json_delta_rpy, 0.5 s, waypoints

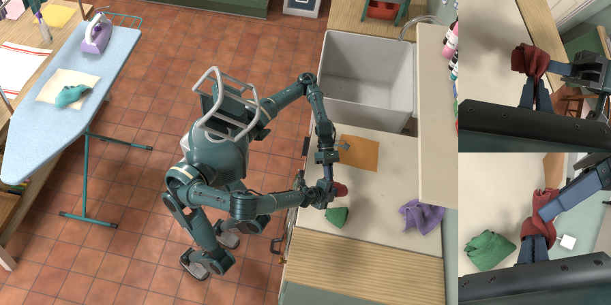R 483 179 954, 29 80 -52, -20 58 79, 3. L 438 201 963, 57 -57 -60, -27 -81 52, 6. Base. Camera 739 -856 2458, -37 49 -79, 79 61 0

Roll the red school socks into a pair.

{"right": {"position": {"x": 1.1, "y": -0.6, "z": 0.0}, "rotation": {"roll": 2.9, "pitch": 9.7, "yaw": -5.9}, "grip": 0.00}, "left": {"position": {"x": 4.9, "y": 11.5, "z": -3.8}, "rotation": {"roll": 0.0, "pitch": 0.1, "yaw": 0.0}}, "base": {"forward": 0.0, "left": -0.1, "turn_left": 0.0}}
